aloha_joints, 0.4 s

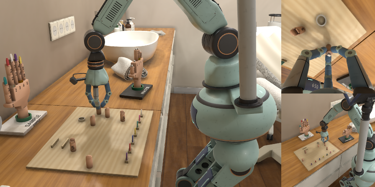R joints -16 28 109 -4 36 101, 437 134 49, 0 0 -100, 13 -99 0, 13, tips 0 -12 146, 14 8 146, -13 8 146. Torso joints 272. Base. Camera 150 1108 482, 12 -93 -36, -99 -12 -1
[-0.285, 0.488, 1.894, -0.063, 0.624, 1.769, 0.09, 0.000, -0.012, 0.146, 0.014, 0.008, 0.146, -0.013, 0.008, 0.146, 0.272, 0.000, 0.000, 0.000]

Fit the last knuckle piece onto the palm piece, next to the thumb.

[-0.283, 0.480, 1.896, -0.062, 0.629, 1.766, 0.00, 0.000, 0.006, 0.135, -0.009, -0.005, 0.130, 0.009, -0.005, 0.131, 0.272, 0.000, 0.000, 0.000]
